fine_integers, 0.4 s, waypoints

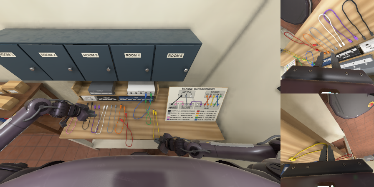R 278 -116 22, 31 49 -82, -84 54 0, 3. L 411 316 183, 32 -33 -89, 71 70 0, 24. Base. Head 0 52. Camera 129 1 769, 61 0 -79, 0 -100 0
27796,-11603,2170,-12284,22630,3951,326,41127,31615,18349,10430,24839,-2553,2365,0,0,0,-10,9068

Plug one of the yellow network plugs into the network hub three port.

24676,-15851,1945,-13550,22030,4368,0,41124,31618,18355,10429,24840,-2551,2365,4,1,0,-4,9070
